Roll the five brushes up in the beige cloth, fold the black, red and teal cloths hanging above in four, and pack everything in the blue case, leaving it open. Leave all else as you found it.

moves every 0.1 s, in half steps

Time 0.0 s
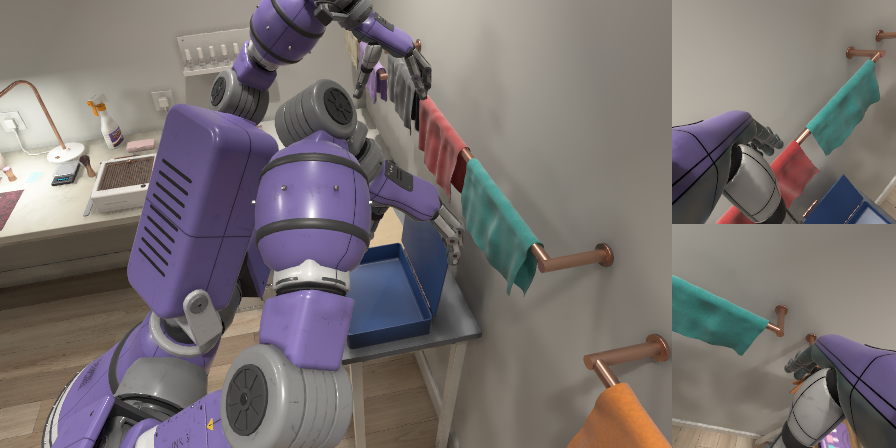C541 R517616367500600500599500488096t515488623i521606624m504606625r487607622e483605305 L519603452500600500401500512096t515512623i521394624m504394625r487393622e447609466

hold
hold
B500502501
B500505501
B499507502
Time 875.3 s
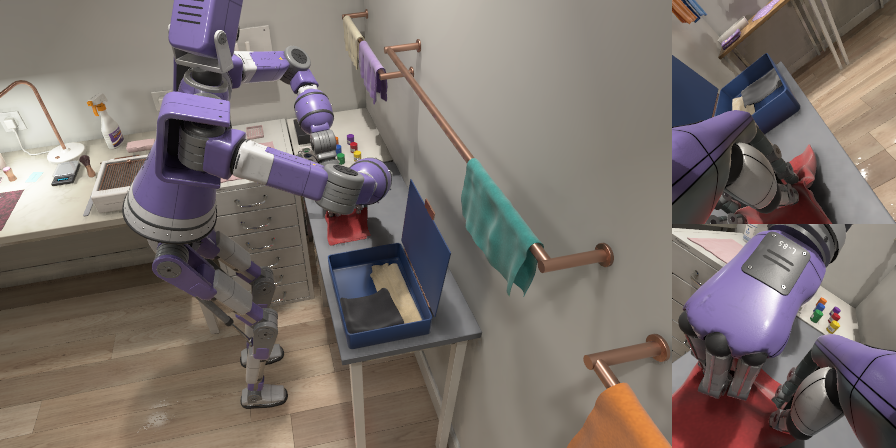C541 R503744546492600499477499597000t515535625i521550626m504550625r488547622e493664462 L484744541504600500477501597000t514465625i522451625m503450626r487452622e456658624

R500470500500502500500e509474493 L498470499
R498468499e509472493 L498470499499502502500e508472503
R499468497e505474491 L498470499
R501470498e503480491 L498470499500502500500
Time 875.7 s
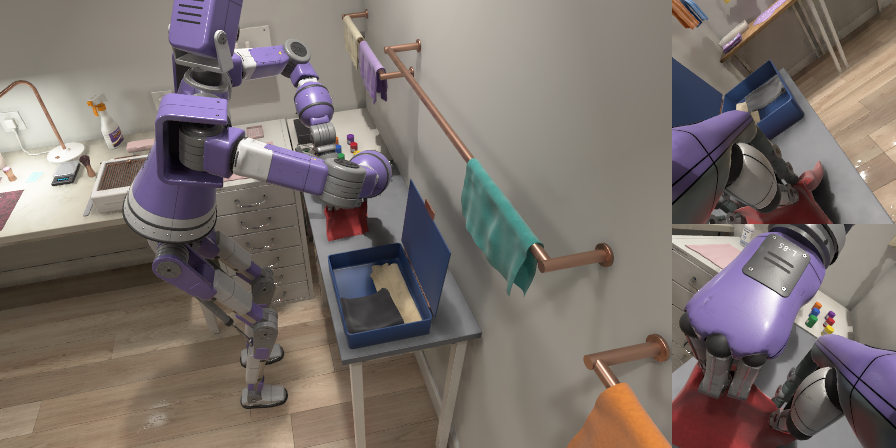C541 R503738545492600499478499597000t515535625i521550626m504550625r488547622e494658461 L483738541504600500478501597000t514465625i522451625m503450626r487452622e457653625

R498472499500502500500e503482491 L498472499502502501500
R499472497501504503500e504482489 L497472501502502501500
R499472497 L498472499502504501500
R499476497502502501500 L498476499502504501500
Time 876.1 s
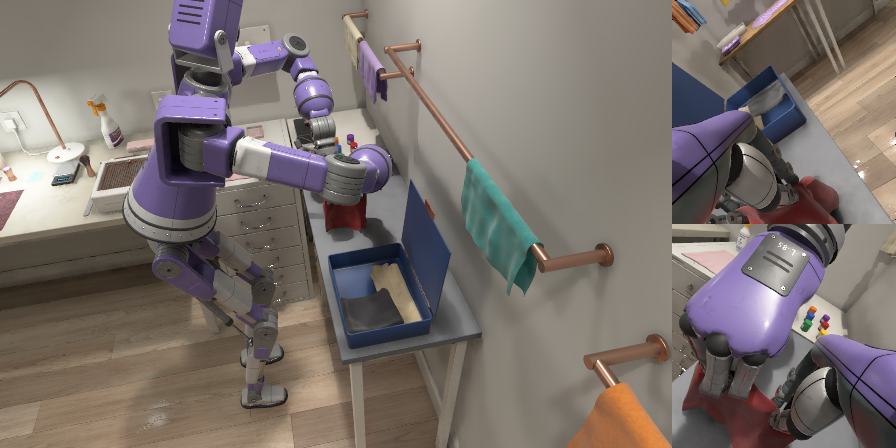C541 R503732545491600500480498598000t515535625i521550626m504550625r488547622e495655458 L483732541503600501480499598000t514465625i522451625m503450626r487452622e457649626

R499476497503504499500 L496476499502504501500
R499478497504504501500 L497476501502502501500
R499480497504504501500 L497480501504504501500
R499482497 L498484499
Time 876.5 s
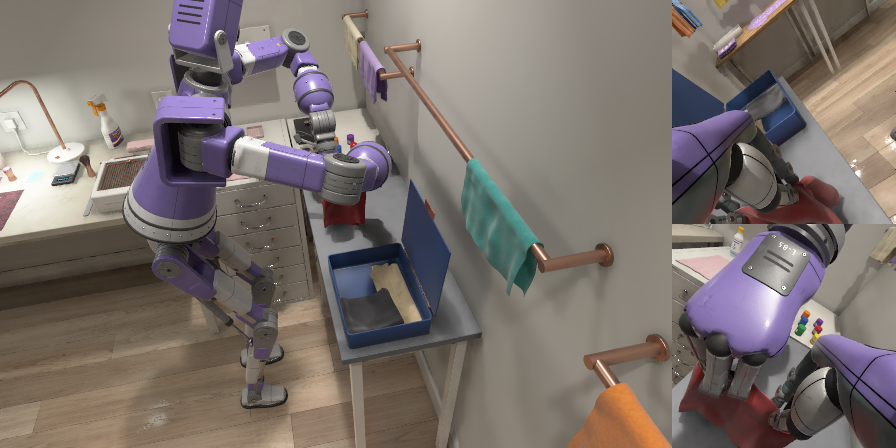C541 R502728545491600502483496598000t515535625i521550626m504550625r488547622e495652456 L483728541503600503482497598000t514465625i522451625m503450626r487452622e458645626

R499488497 L498488499502502501500
R499492497 L498492499
hold
R500498500500502500500
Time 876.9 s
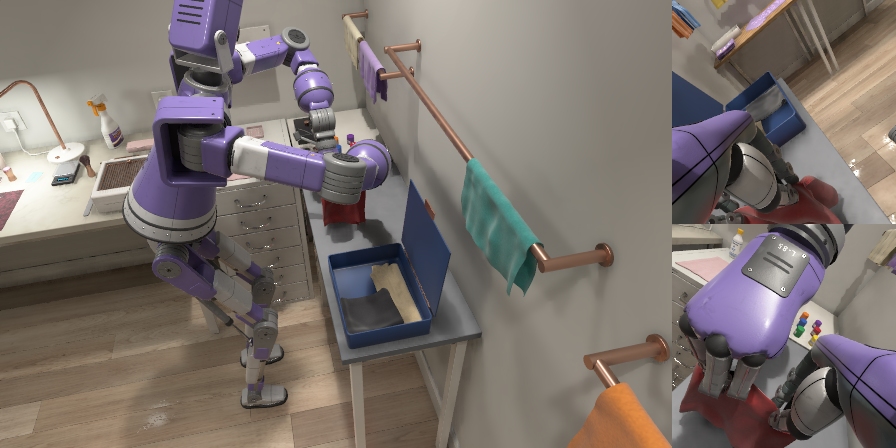C541 R502726544491600502483496598000t515535625i521550626m504550625r488547622e495651455 L482727541503600503483497598000t514465625i522451625m503450626r487452622e458644626

L500500500
hold
hold
hold
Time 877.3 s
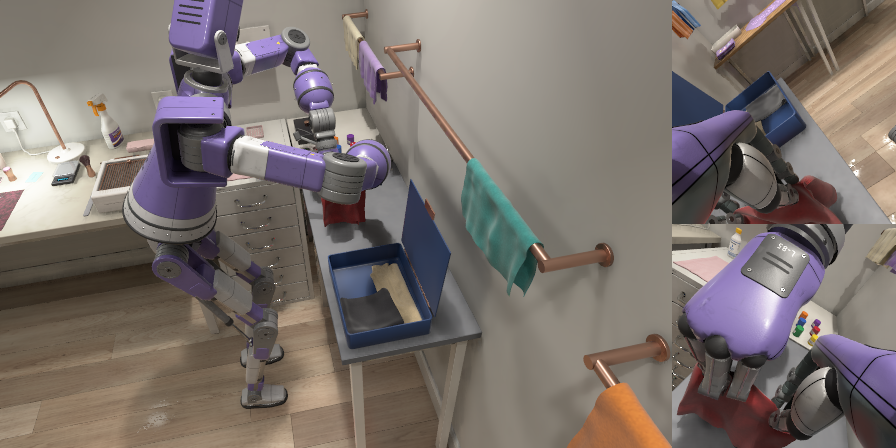C541 R502726544491600503483496599000t515535625i521550626m504550625r488547622e495651455 L482727541503600504483497598000t514465625i522451625m503450626r487452622e458644626

hold
hold
hold
hold
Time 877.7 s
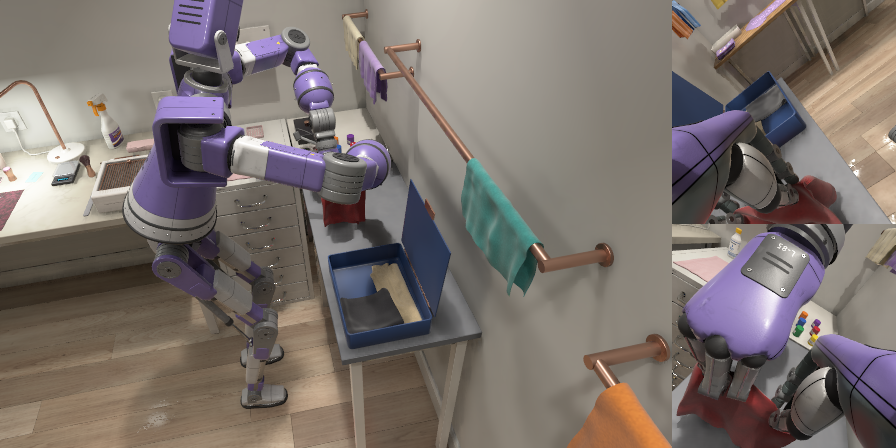C541 R502726544491600503483496599000t515535625i521550626m504550625r488547622e495651455 L482727541503600504483497598000t514465625i522451625m503450626r487452622e458644626

hold
hold
hold
hold
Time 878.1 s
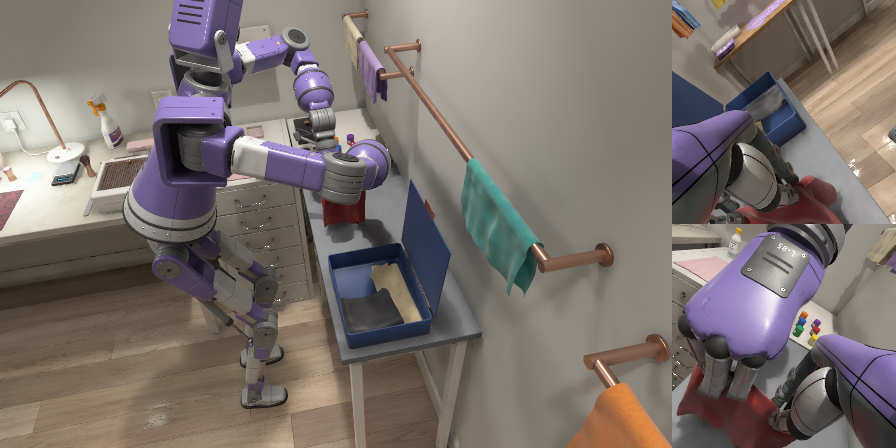C541 R502726544491600503483496599000t515535625i521550626m504550625r488547622e495651455 L482727541503600504483497598000t514465625i522451625m503450626r487452622e458644626

hold
B500499500
B500494500
B500487500
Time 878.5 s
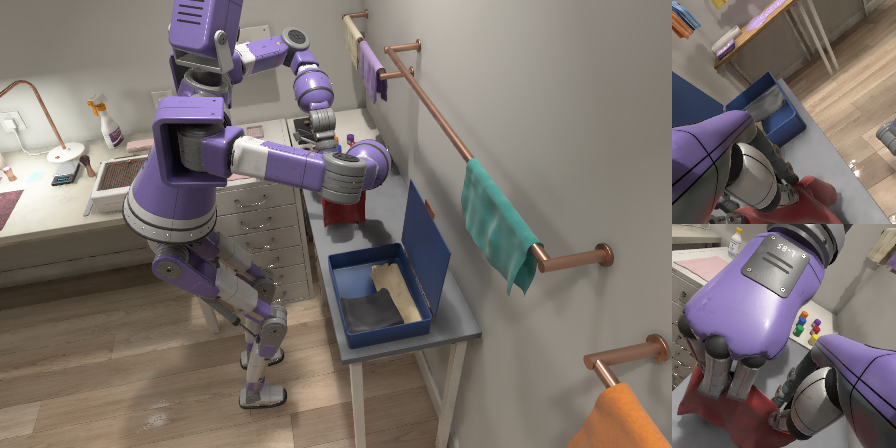C541 R502726544491600502483496599000t515535625i521550626m504550625r488547622e495651454 L482727540503600503483497598000t514465625i522451625m503450626r487452622e458644626

B500479500
B500473500
B500468499
B500466499
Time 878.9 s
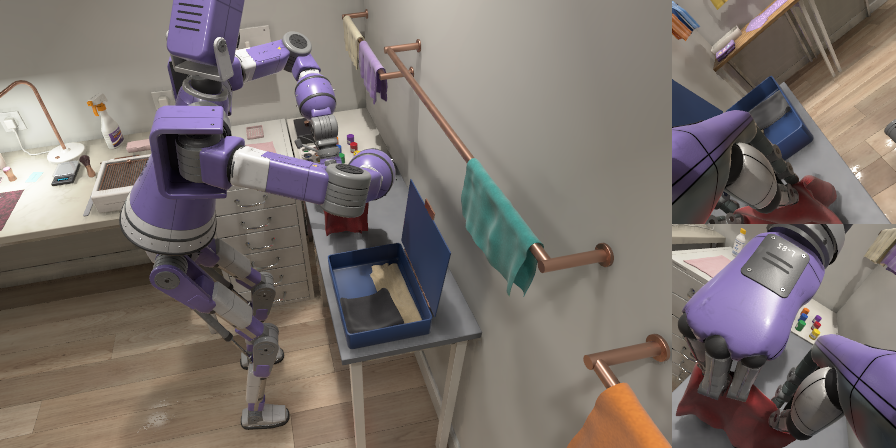C541 R504726532491600502484496599000t515535625i521550626m504550625r488547622e496651444 L484727528503600503483497598000t514465625i522451625m503450626r487452622e460644615

B500466500
B500469500
B500475500
B500482500
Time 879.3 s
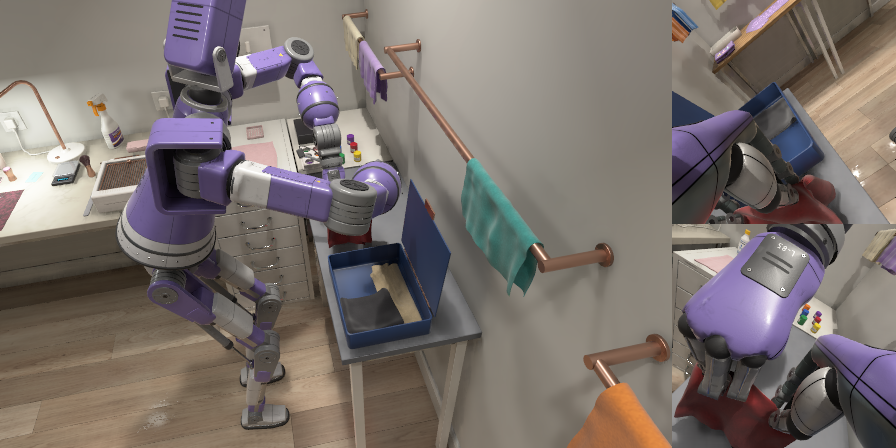C541 R506726519491600503484496599000t515535625i521550626m504550625r488547622e498651431 L486727516503600504483497598000t514465625i522451625m503450626r487452622e462644603

B500489500
hold
hold
hold
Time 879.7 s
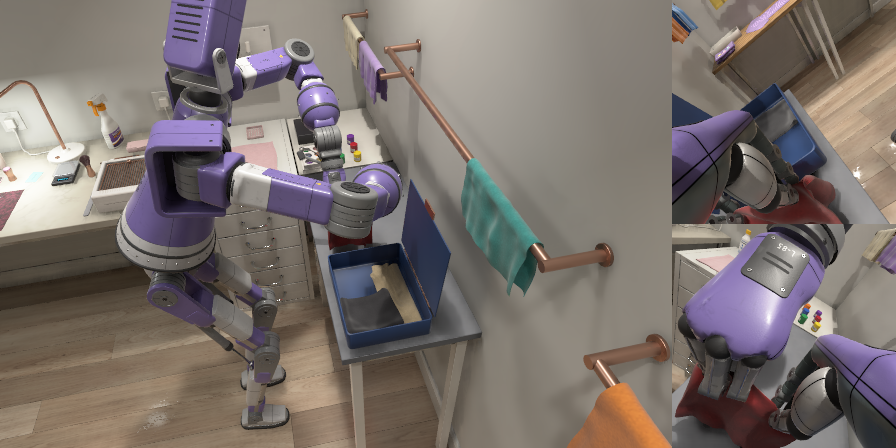C541 R506726518491600503484496599000t515535625i521550626m504550625r488547622e498651428 L486727515503600504483497598000t514465625i522451625m503450626r487452622e462644600

B500499500
hold
hold
hold
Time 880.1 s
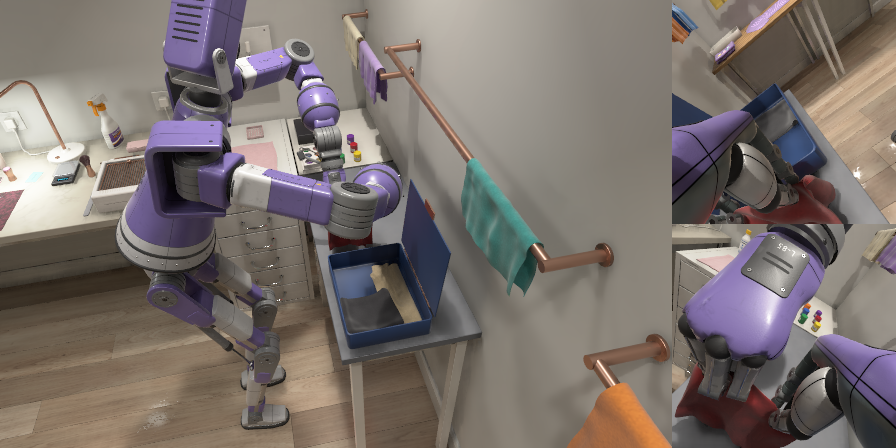C541 R506726518491600503484496599000t515535625i521550626m504550625r488547622e499651428 L487727514503600504483497598000t514465625i522451625m503450626r487452622e462644600

hold
hold
hold
hold
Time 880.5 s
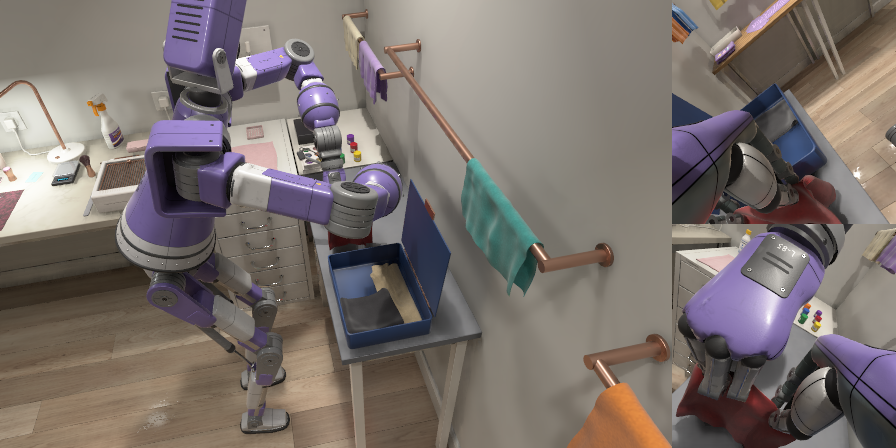C541 R506726518491600503484496599000t515535625i521550626m504550625r488547622e499651428 L486727514503600504483497598000t514465625i522451625m503450626r487452622e462644600

hold
hold
hold
hold
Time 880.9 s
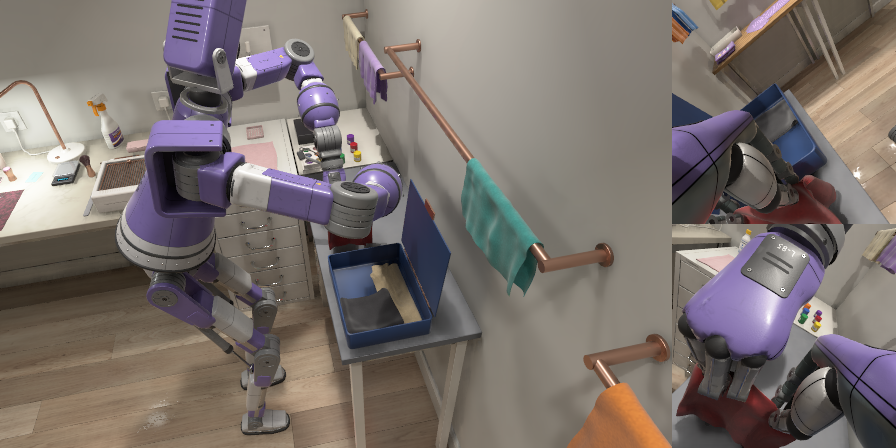C541 R506726518491600503484496599000t515535625i521550626m504550625r488547622e499651428 L486727515503600504483497598000t514465625i522451625m503450626r487452622e462644600

hold
hold
hold
hold
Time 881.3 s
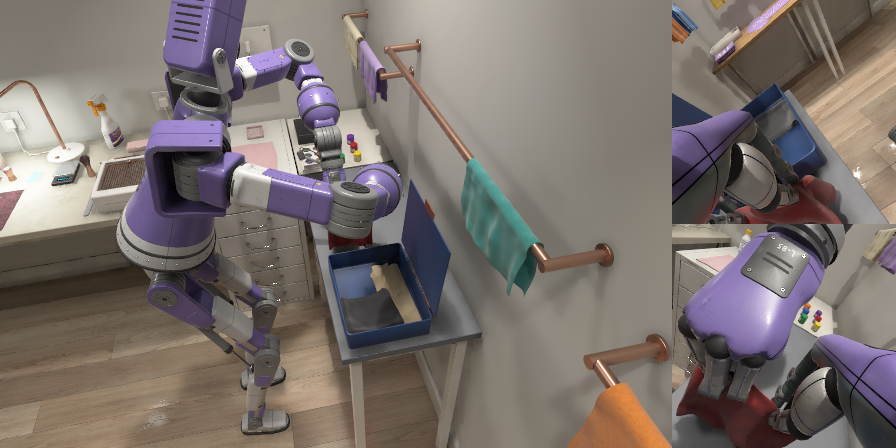C541 R506726518491600503484496599000t515535625i521550626m504550625r488547622e499651428 L486727515503600504483497598000t514465625i522451625m503450626r487452622e462644600

hold
hold
hold
hold
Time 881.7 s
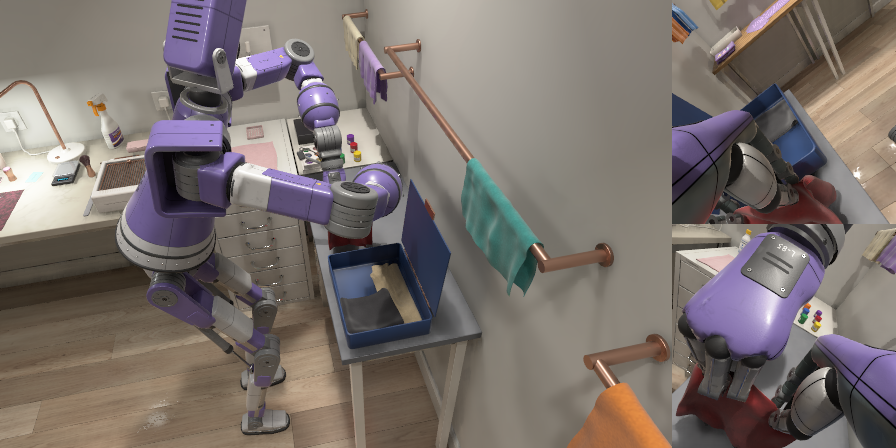C541 R506726518491600503484496599000t515535625i521550626m504550625r488547622e499651428 L486727515503600504483497598000t514465625i522451625m503450626r487452622e462644600

hold
hold
hold
hold
hold
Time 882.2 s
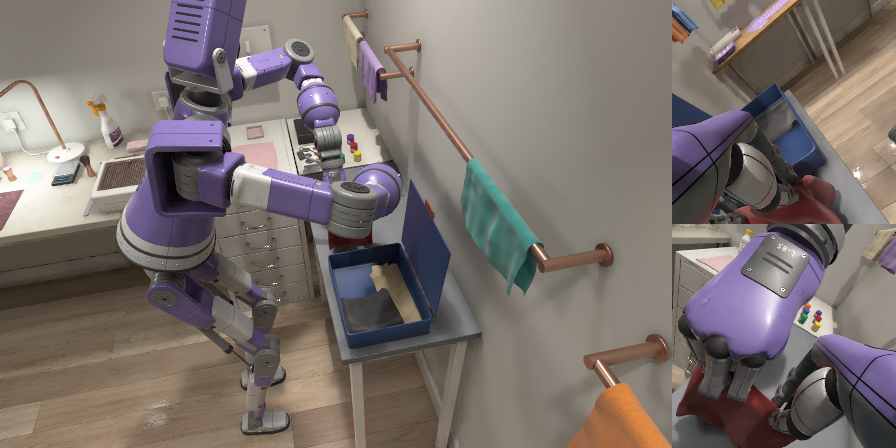C541 R506726518491600503484496599000t515535625i521550626m504550625r488547622e499651428 L486727515503600504483497598000t514465625i522451625m503450626r487452622e462644600

hold
hold
R501502498 L501502498
R501502496502500501500 L501502496502500501500
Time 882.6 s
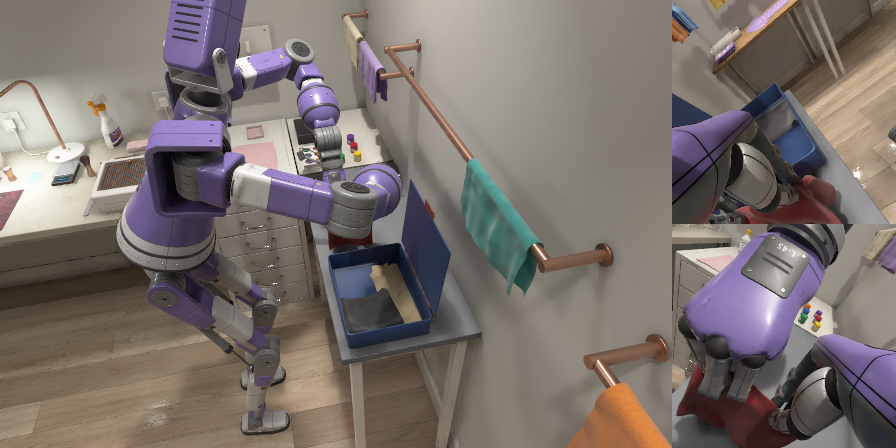C541 R506727518491600503484496599000t515535625i521550626m504550625r488547622e499651428 L487727514503600504483497598000t514465625i522451625m503450626r487452622e462644600

R501506492504500501500 L501506492
R502508488504500501500 L502508488504500499500
R502512484504500499500 L502512484506500500500
R504512482506500500500 L502512482506500500500
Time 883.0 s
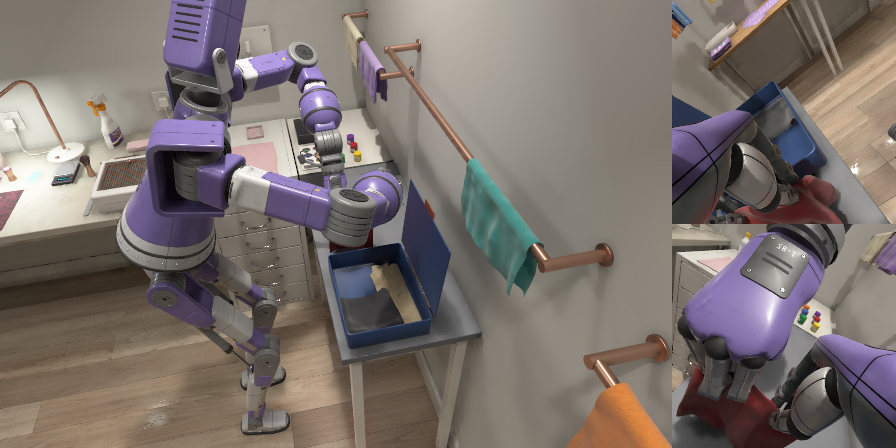C541 R507728515491599506484493598000t515535625i521550626m504550625r488547622e497653425 L487729512502600507483493598000t514465625i522451625m503450626r487452622e465646597

R503514480508498501500 L502514482506500502500
R505514481508498503500 L502512482506500502500
R505516481506500502500 L503512480508500501500
R504514482506500500500 L503514480508500501500
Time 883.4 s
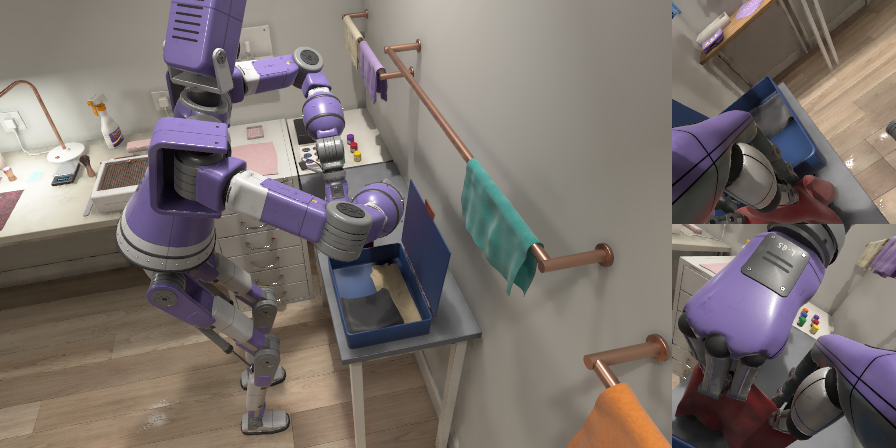C541 R507731511489599511483488598000t515535625i521550626m504550625r488547622e495658421 L488731508502599512483488598000t514465625i522451625m503450626r487452622e469648592

R503514480506500500500 L503514480508500501500
R504514478508500501500 L504514478506500500500
R504514476508500503500 L504514478506500500500
R504516476508500503500 L504514476508500501500
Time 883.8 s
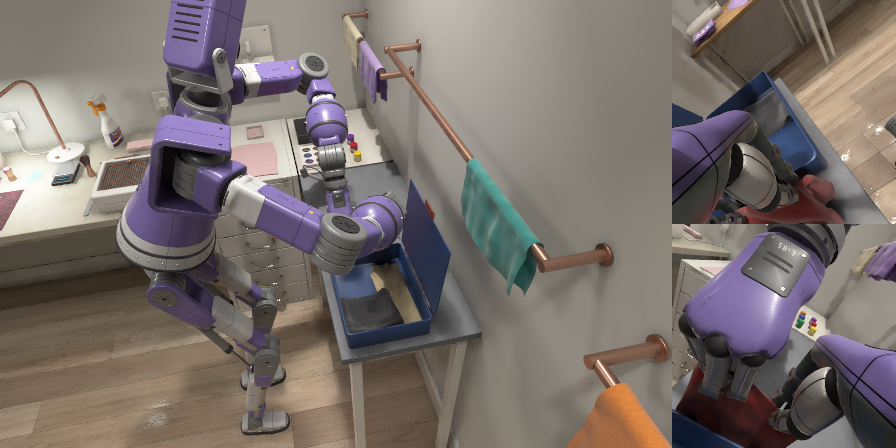C541 R508734507488598516483482597000t515535625i521550626m504550625r488547622e491662416 L488734504501599517483484597000t514465625i522451625m503450626r487452622e473650586

R504514476508500501500 L504514476508500501500
R504516476508500501500 L502514475508500503500
R504514476508500501500 L502514477508500503500
R504514476508500501500 L504514476508500501500
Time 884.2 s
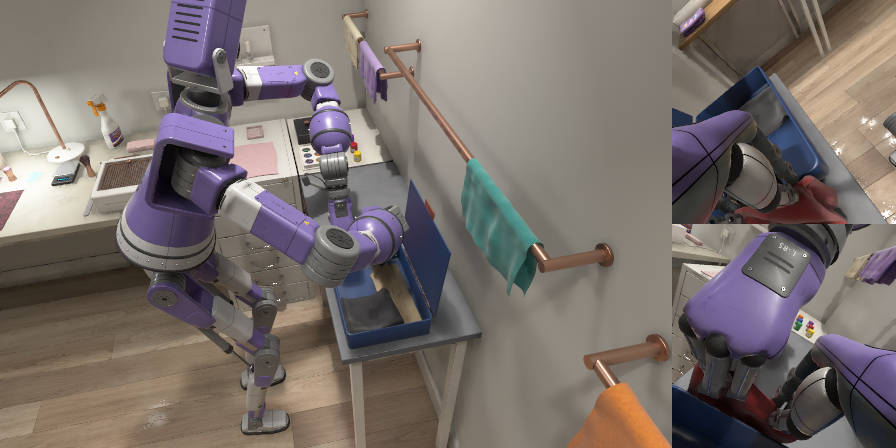C541 R509737502488597521483477596000t515535625i521550626m504550625r488547622e488666413 L489737499499597523484478596000t514465625i522451625m503450626r487452622e477652579

R504512476508500503500e486510484 L504512476506500500500
R507510475506500502500 L505510474506500500500
R504508476506500502500 L502508475506500500500e515500463
R504508476506500500500 L503506474506500500500
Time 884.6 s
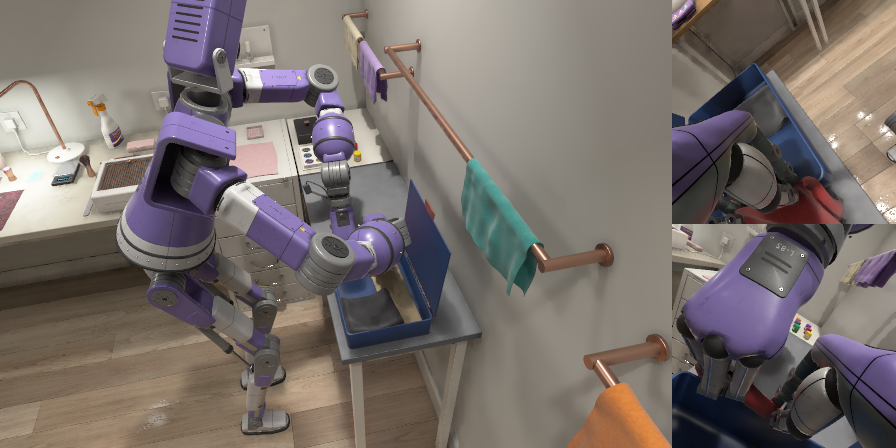C541 R510739498486596526484472595000t515535625i521550626m504550625r488547622e485669410 L490739494499596527484473595000t514465625i522451625m503450626r487452622e480653572

R505506474 L505504474504500501500
R505506474504500501500 L505506474504500501500
R505504474504500501500 L504504476504500499500
R505504474504500501500 L502504475504500499500
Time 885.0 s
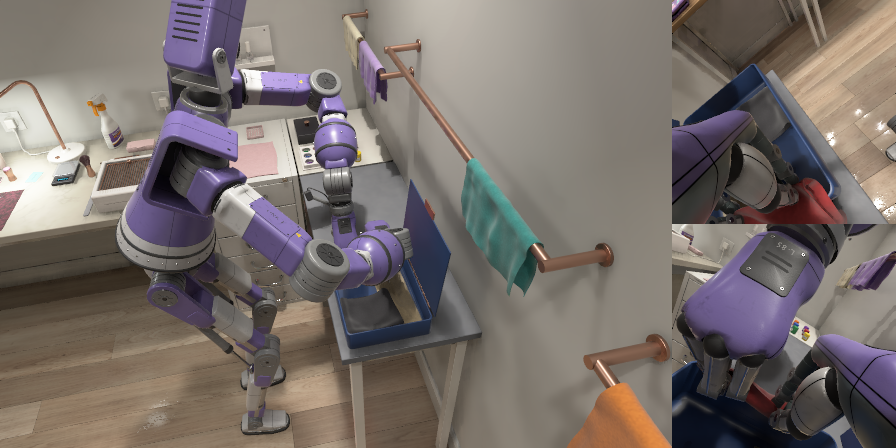C541 R511740492486595529484469594000t515535625i521550626m504550625r488547622e482670407 L491740489499595530484470594000t514465625i522451625m503450626r487452622e482654565

R505504474504500499500 L505504474504500501500
R504504476506500500500 L502504475504500501500
R504504478 L504504478504500499500
R504504482504500501500 L502502482
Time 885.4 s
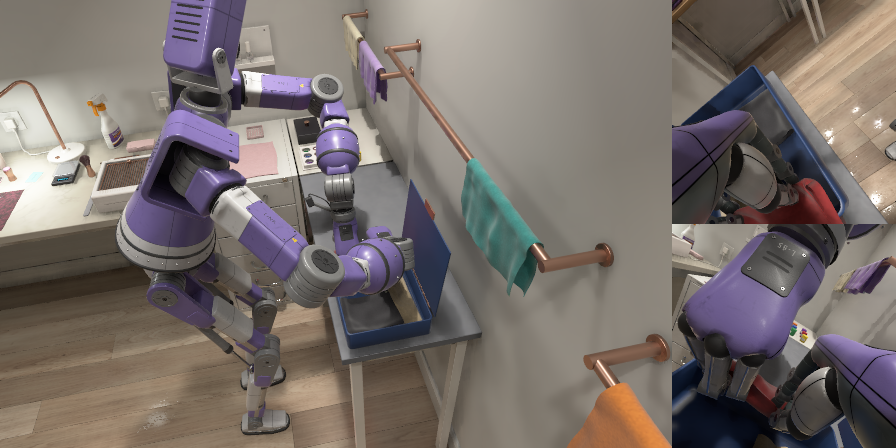C541 R511741488486594532484466593000t515535625i521550626m504550625r488547622e480671404 L492741484498594533484467593000t514465625i522451625m503450626r487452622e484655559

R503502486 L503502486502500501500
R501502492 L501502492
hold
hold
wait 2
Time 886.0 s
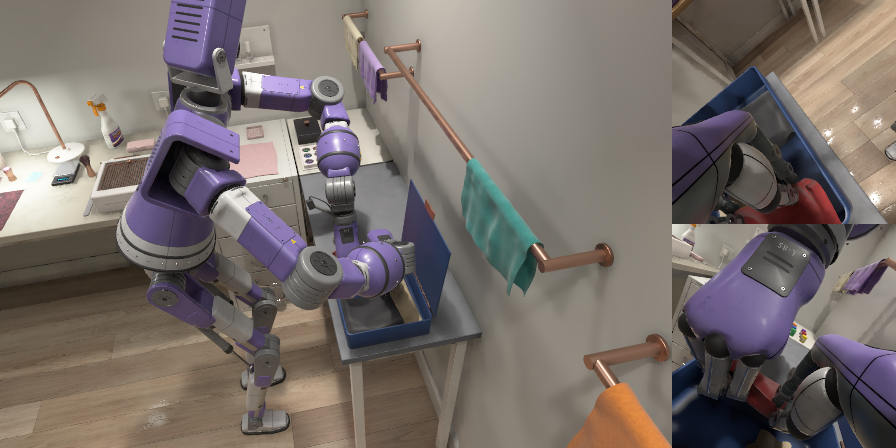C541 R511741486486593533484465592000t515535625i521550626m504550625r488547622e479672404 L492741483498594534484467593000t514465625i522451625m503450626r487452622e484655556

hold
R501500498 L501500498
R502502494 L502502494
R504504489 L502504490
R504504484 L501504485
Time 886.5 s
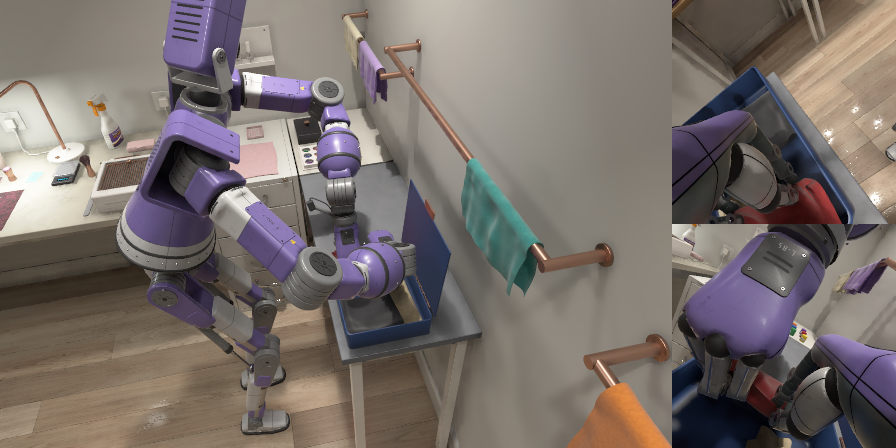C541 R512742485486593533484465592000t515535625i521550626m504550625r488547622e479672404 L492742482498594534484466593000t514465625i522451625m503450626r487452622e484656555

R503506480 L503506480
R506506477 L506506477
R507508475 L507508475
R507508475e499496496 L505506474e504502472
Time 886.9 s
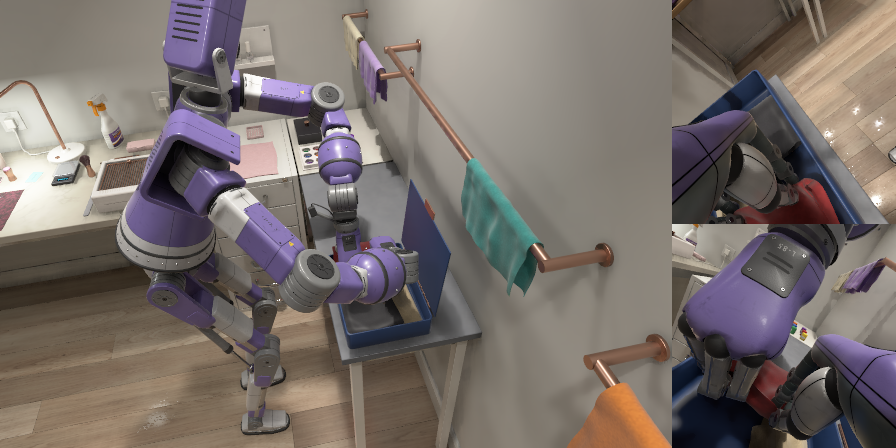C541 R513743480486593533484465592000t515535625i521550626m504550625r488547622e477672402 L493743477498594534484466593000t514465625i522451625m503450626r487452622e484657551

R504510476 L504508476
R506508477 L504508476
R506508479 L504508478
R505508481 L503508480e495520483
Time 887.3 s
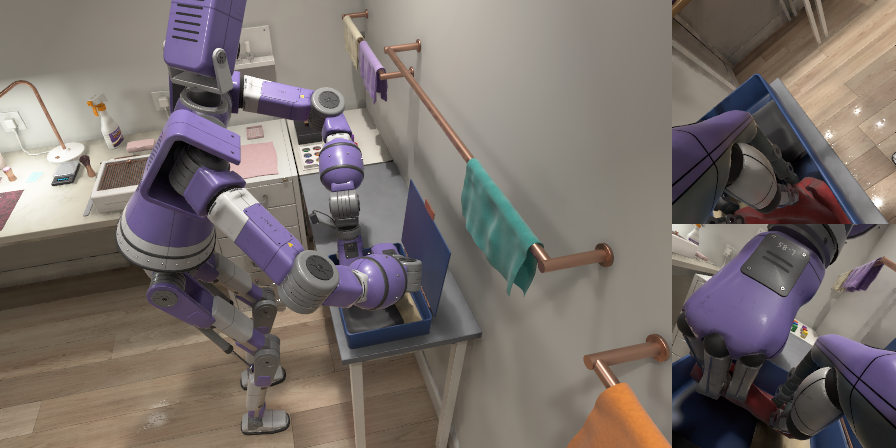C541 R514745476486593533484465592000t515535625i521550626m504550625r488547622e477672402 L494745472498594534484466593000t514465625i522451625m503450626r487452622e484659546

R504508484 L504508484e493524489
R503508486 L503510486e493524491
R503508486 L503508486e493522491
R503510486 L502508488e493522491
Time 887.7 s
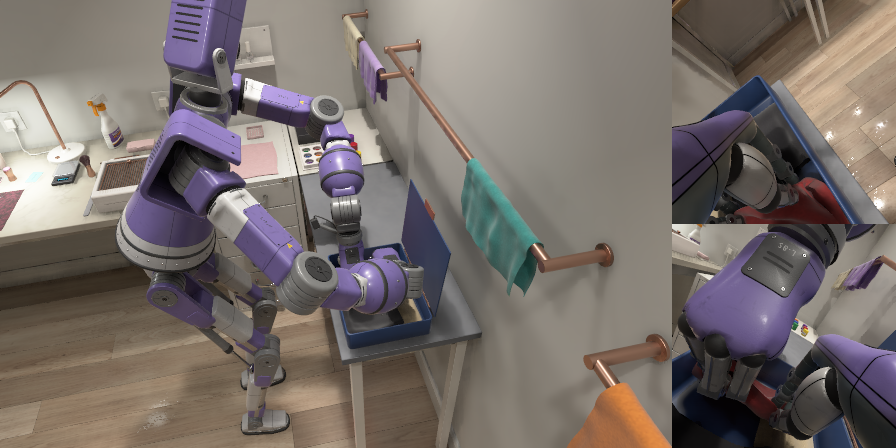C541 R514746473486593533484465592000t515535625i521550626m504550625r488547622e476673401 L495746469497594534484466593000t514465625i522451625m503450626r487452622e483663543

R502510488 L502510488e491522490
R502510488 L500510487e491522488
R502508488 L500508487e491522488
R502508488 L502508488e491522488
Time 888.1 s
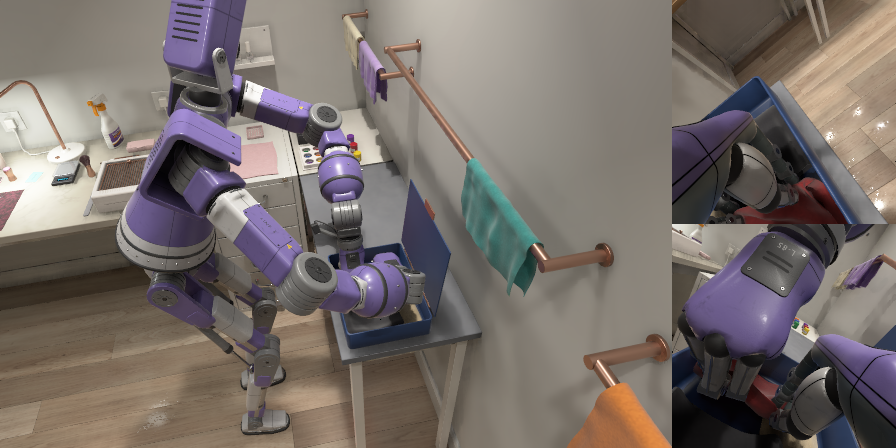C541 R515748470486593533484465592000t515535625i521550626m504550625r488547622e476673402 L495748467498594534484466593000t514465625i522451625m503450626r487452622e481668542

R502508488 L502508488e493520491
R502508490 L502508490e493518491
L500504494e493516495
R501502496 L501502496e492514497
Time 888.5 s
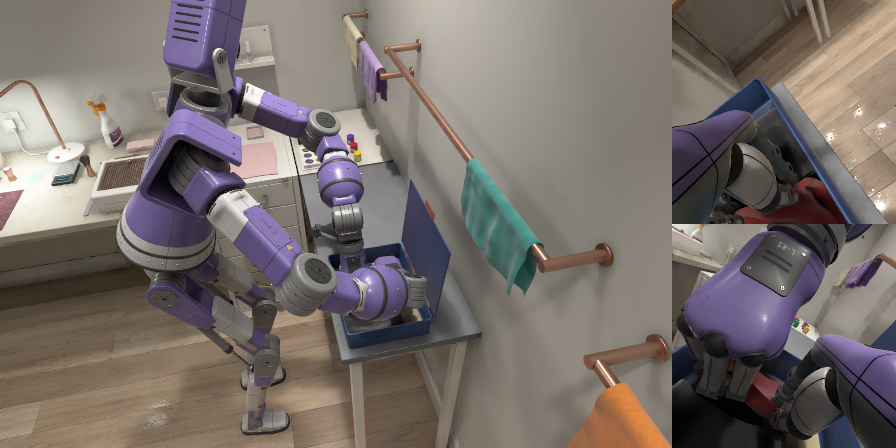C541 R515749468486593533484465592000t515535625i521550626m504550625r488547622e476674402 L495749465498594534484466593000t514465625i522451625m503450626r487452622e480671540

Le494510500
L500500500
hold
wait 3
Rt501509497i499494498m501499499r500502500 Lt501488496i499505498m501503498r500499500
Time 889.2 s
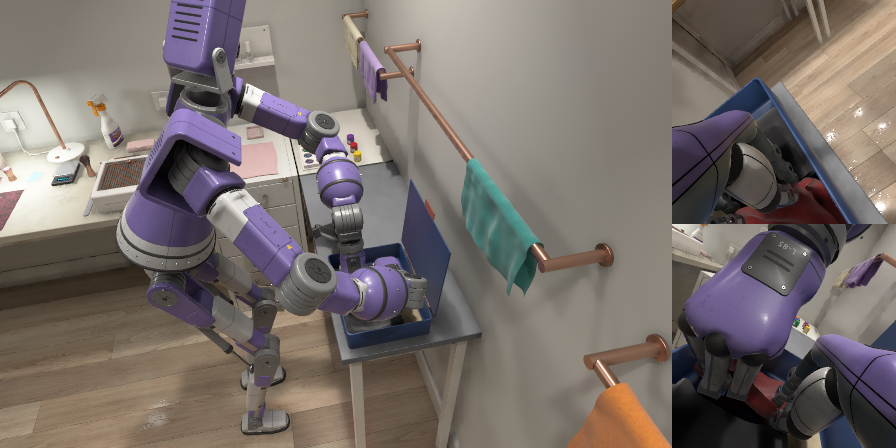C541 R515750468486593533484465592000t515535625i521550626m504550625r488547622e476674402 L495750465498594534484466593000t514465625i522451625m503450626r487452622e479673540

Rt500502499i500503500m500506500r500508500 Lt501496498i499496500m500495499r500492501
Rt500495500i500512500m500513500r499520502 Lt501505499i500486501m500486500r500487500
Rt500492500i500515500m500514500r500514500 Lt501508500i499484501m500486500r500485500
Rt500492500i500515499r501508499 Lt500509500i499487500m500489500r500489500
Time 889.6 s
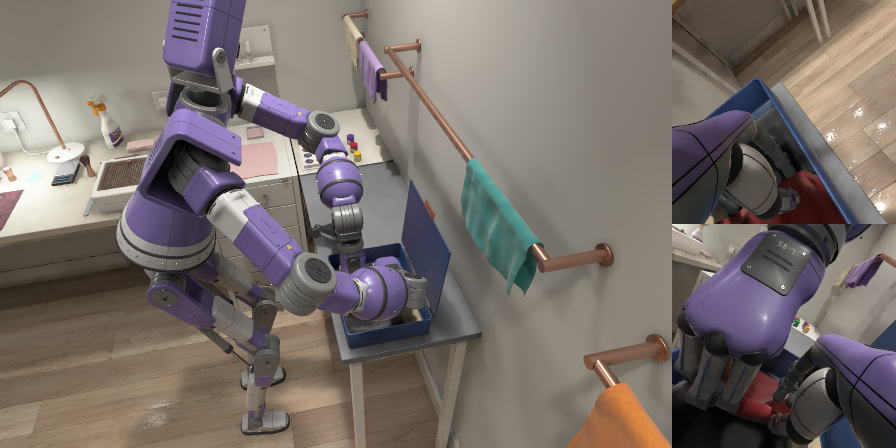C541 R515750468486593533484465592019t515530624i521562626m504564625r487563622e476674402 L495749465498594534484466593018t515470624i521437626m504437625r487438622e479673540

Rt500496500i500507499r500504499 Lr500493500
Li500498499
hold
Rr500501500
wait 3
R500498500
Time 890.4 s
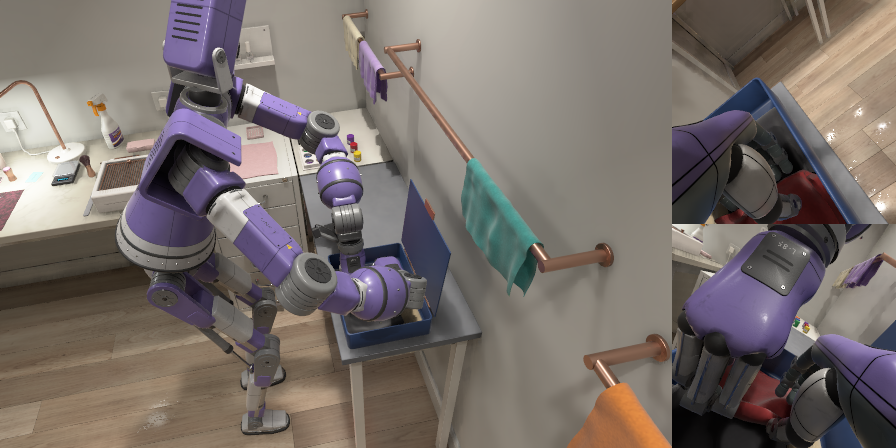C541 R515750468486593533484465592024t515527624i521566625m504566625r487567622e476674402 L495749465498594534484466593024t515473624i521433625m504433625r487433622e479673540

R501496498 L501498498e497508501
R501492496 L501492498e496512501
R501488496 L499488496e496510501
R504484495 L499482496e496504499
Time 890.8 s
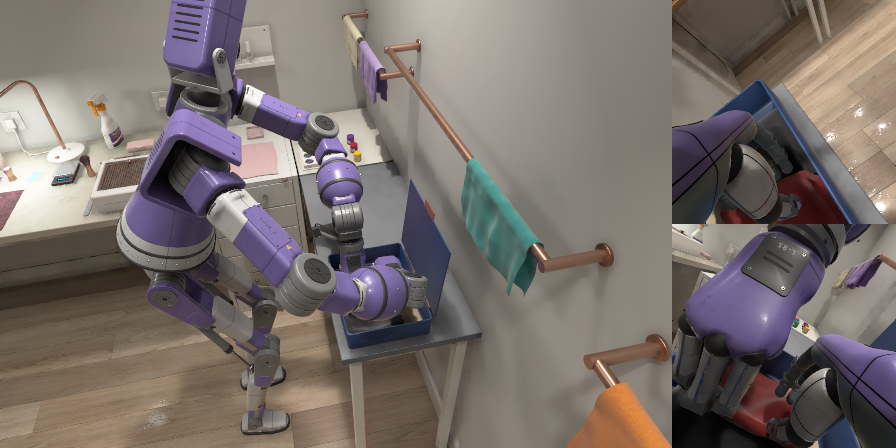C541 R515748468486593533484465592024t515527624i521566625m504566625r487567622e476673401 L495748464498594534484466593024t515473624i521433625m504433625r487433622e478674540

R503482492 L500480494e496506499
R503476492 L501476496e497506501
R501470492 L501472498e496510505
R501462492 L501466504e494512511
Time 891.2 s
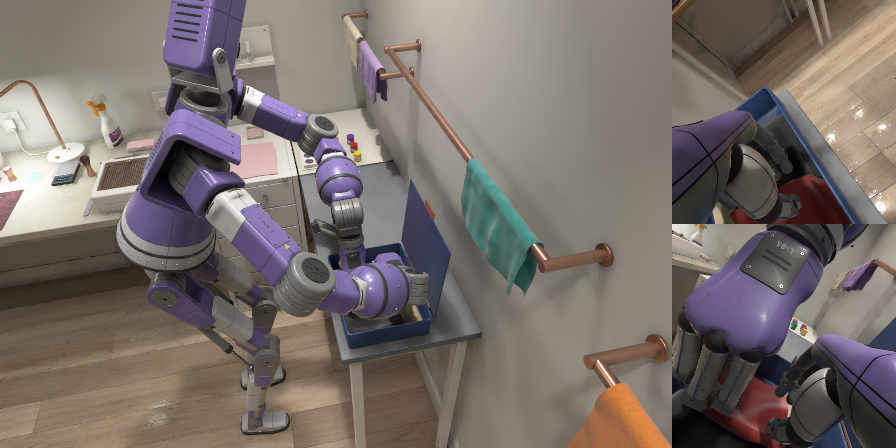C541 R516743466486593533484465592024t515527624i521566625m504566625r487567622e475670399 L495743464498594534484467593024t515473624i521433625m504433625r487433622e477675541

R499456491 L500460511e496506516
R497454490 L498456516
R496454488497502501500 L501454520498498499500
R497458484492506499500 L500458523494494498500
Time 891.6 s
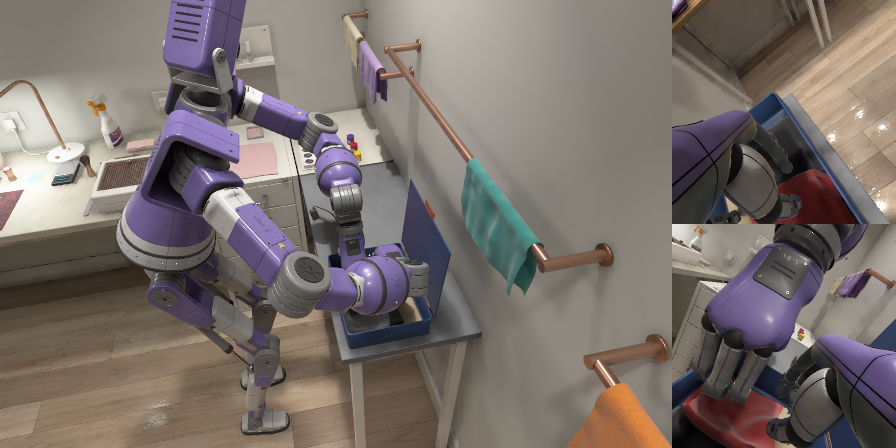C541 R515734464486594532484466593024t515527624i521566625m504566625r487567622e473665394 L495735466498594533484467593024t515473624i521433625m504433625r487433622e478675545

R499460478486510497500 L497460531490492498500
R499464472482514498500 L495464537484488496500
R501470468477516498500 L496470541480484497500
R502472465475518498500 L495474543476482496500
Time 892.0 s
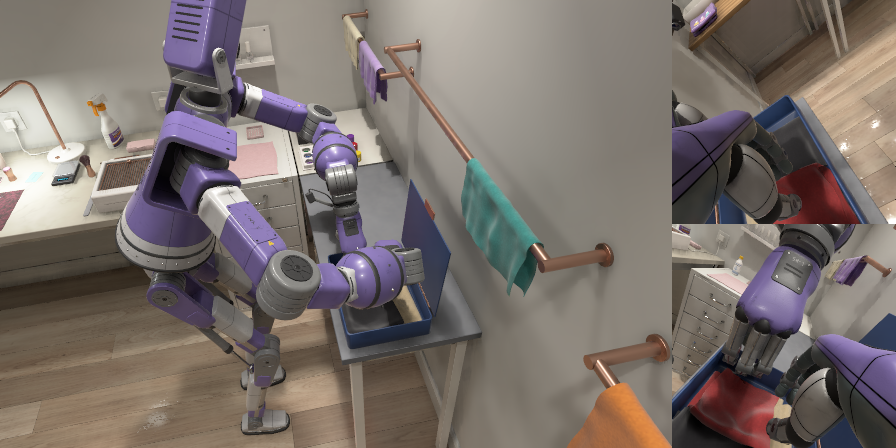C541 R515727458490597521493478597024t515527624i521566625m504566625r487567622e470658387 L495727473498597523475478594024t515473624i521433625m504433625r487433622e476675558

R501474462474520497500 L494474545474480495500
R500476464475518498500 L493474542476482496500
R501478468478516496500e485466482 L495476538478484496500
R502484477482512498500 L496484528484488498500
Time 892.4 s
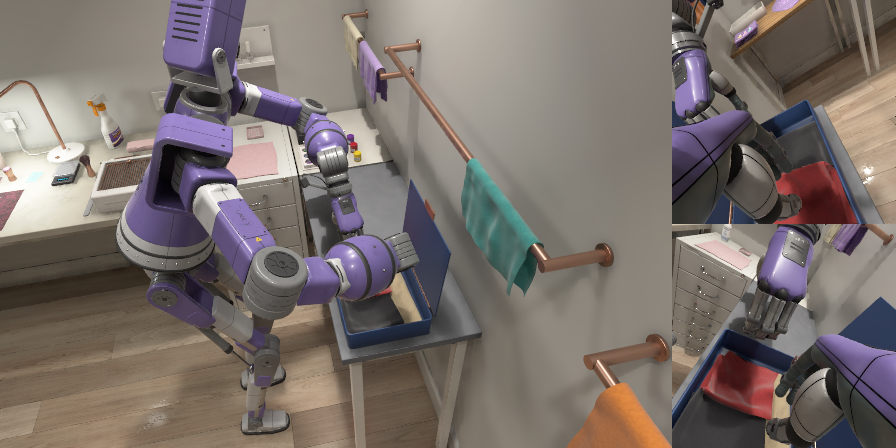C541 R516722451494600505505495600024t515527624i521566625m504566625r487567622e466650383 L494722481500600505463495593024t515473624i521433625m504433625r487433622e469677574

R502488484488510498500 L497490520489492500500
R501494492494506500500 L498494510494494500500
hold
hold
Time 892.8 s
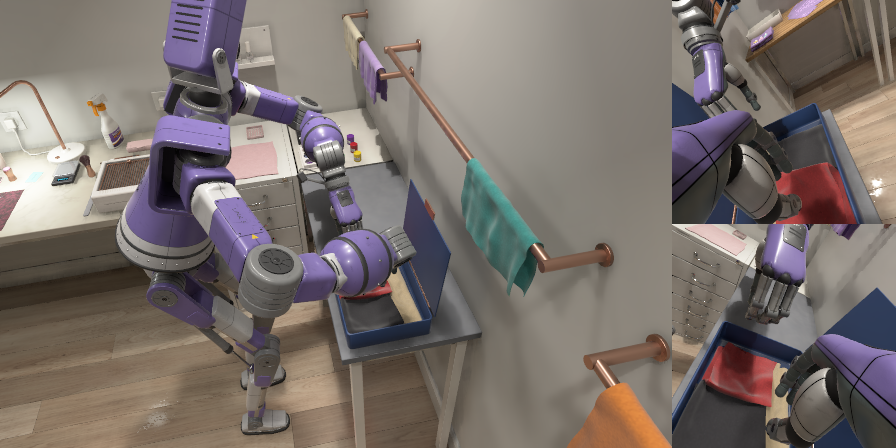C541 R516721448495600499510501599024t515527624i521566625m504566625r487567622e465648381 L493720484500600500458500591024t515473624i521433625m504433625r487433622e466678578

hold
hold
R499500502 L501500504 B500499500
R498500506 L500500506 B500498500
R499500508 L499500508 B500496500
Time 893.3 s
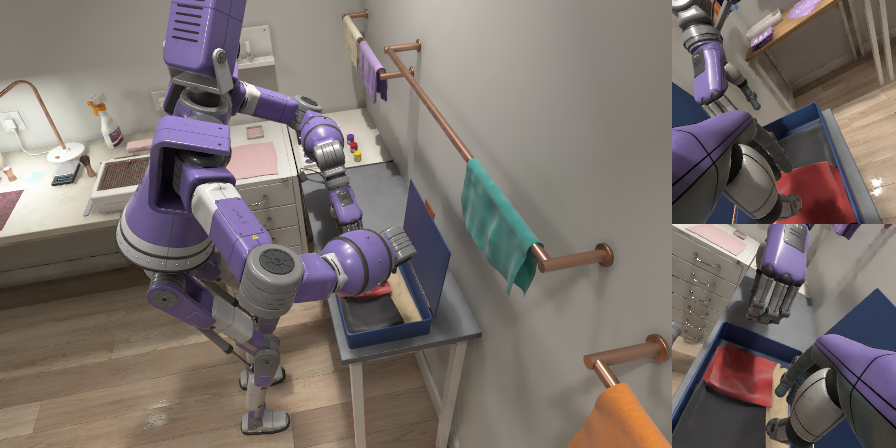C541 R516720448495600499510501599024t515527624i521566625m504566625r487567622e465648381 L493720484500600500458500591024t515473624i521433625m504433625r487433622e465678578

R498500510 L497500509 B500494500
R497500514 L497500514 B500492500
R496500516 L498500516 B500491500
R497500520 L497500520 B500490500
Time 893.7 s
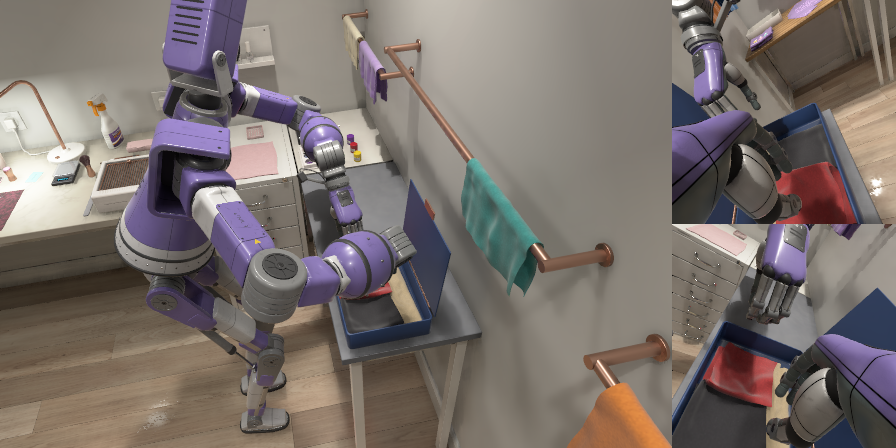C541 R516721448495600499510501599024t515527624i521566625m504566625r487567622e466649379 L493720484500600500458500591024t515473624i521433625m504433625r487433622e465678578

R496500522 L496500522 B500489500
R495500526 L496500524e490488522 B500488500
R495500526 L495500526 B500487500
R496500528 L496500528 B500486500
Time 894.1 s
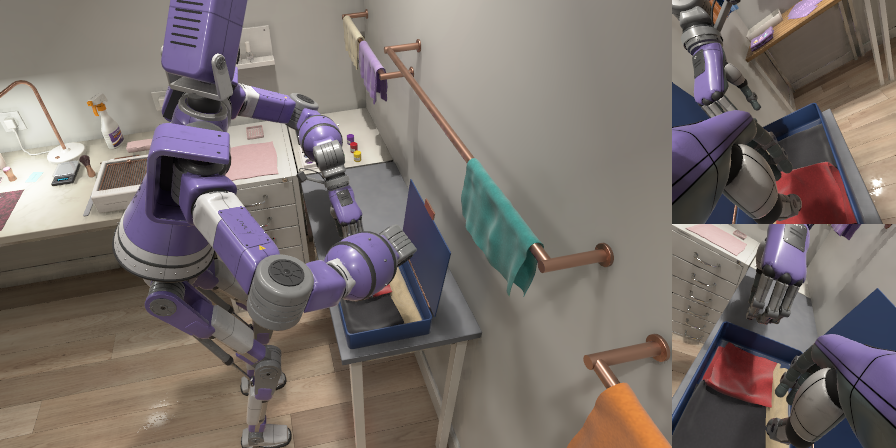C541 R516720448495600499510501599024t515527624i521566625m504566625r487567622e469649376 L493720484500600500458500591024t515473624i521433625m504433625r487433622e463676578

R495500530 L495502530 B501485500
R495500530 L495500530 B501484500
R495500532 L495502532 B500483500
R494500534 L494500534 B500483500
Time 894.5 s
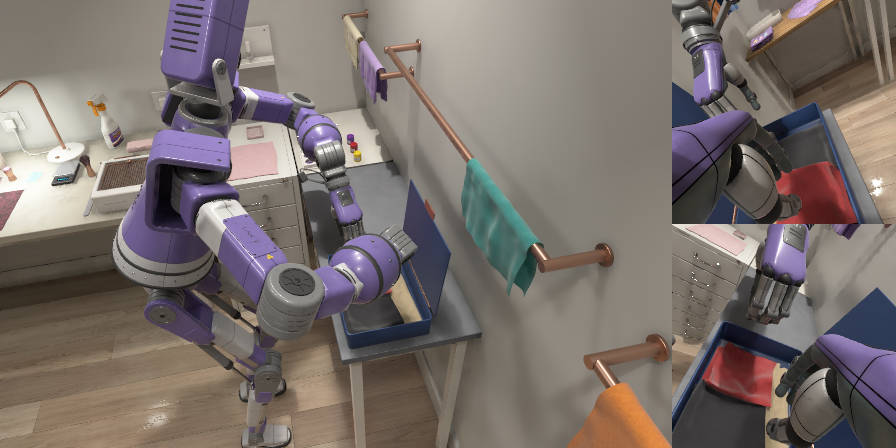C541 R516721448495600499510501599024t515527624i521566625m504566625r487567622e473650372 L494721484500600500458500591024t515473624i521433625m504433625r487433622e460674577

R492500533 L492500533 B500483500
R492500535 L493500536 B500482500
R493500536e520498516 L495500537 B500482500
R494500534 L494500534 B500482500
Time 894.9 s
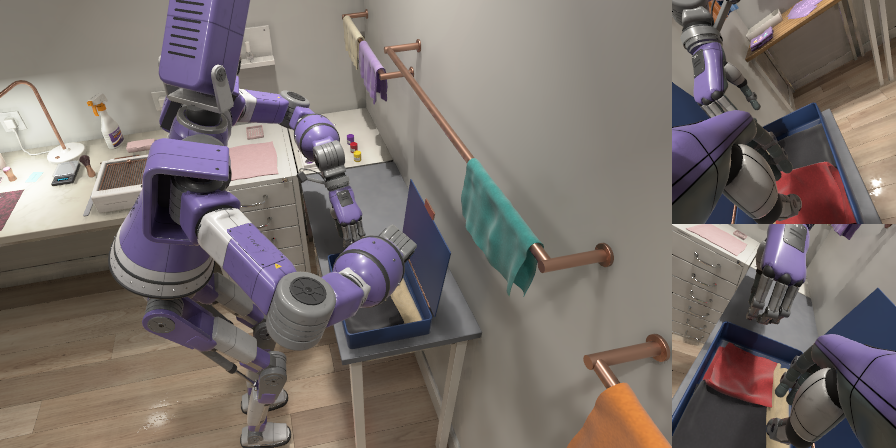C541 R516721448495600499510501599024t515527624i521566625m504566625r487567622e477651367 L493720484500600500459500591024t515473624i521433625m504433625r487433622e457672576

R493500536 L494500534 B500482500
R493500536 L494500534 B500483500
R495500532 L494500534 B501483500
R495500532 L494500534 B501484500
